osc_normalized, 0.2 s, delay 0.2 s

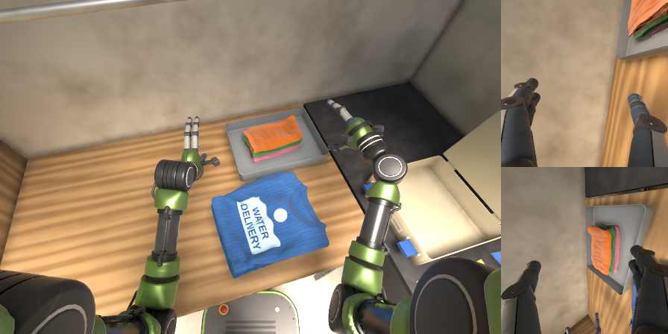R 629 -262 279, 77 31 -56, -52 -21 -83, 126, tips 0 -75 145, 12 74 146, -12 74 147. L 603 170 239, 98 -3 -21, -22 -9 -97, 126, tips 0 75 145, 12 -74 146, -12 -74 146. Base. Head 0 57. Camera 103 0 860, 54 0 -84, 0 -100 0

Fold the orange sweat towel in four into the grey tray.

[-0.063, -0.034, 0.021, 0.019, -0.050, -0.022, -1.00, 0.000, 0.000, 0.000, 0.000, 0.000, 0.000, 0.000, 0.000, 0.000, -0.128, 0.095, 0.102, 0.046, -0.110, 0.013, -1.00, 0.000, 0.000, 0.000, 0.000, 0.000, 0.000, 0.000, 0.000, 0.000, 0.000, 0.000, 0.000, 0.000, 0.000]
